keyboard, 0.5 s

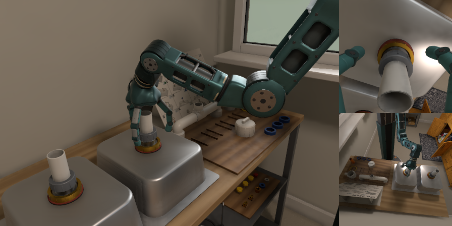R -84 381 695, 0 100 0, 66 0 -75, 112, tips 0 -65 152, 55 32 153, -55 32 153. Base. Camera 553, -2 43 90, 100 4 0

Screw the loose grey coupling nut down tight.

> r1 q10
